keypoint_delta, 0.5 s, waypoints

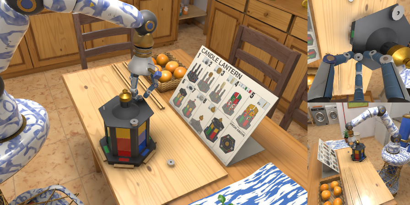R -37 550 757, -7 99 -10, -99 -8 -9, 27, tips 0 -22 146, 19 11 146, -19 11 147. Base. Camera 763, 2 61 79, 100 -3 0

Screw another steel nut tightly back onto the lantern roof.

R499506501506500501497499500t500501500i499500500m501499500 B500500500
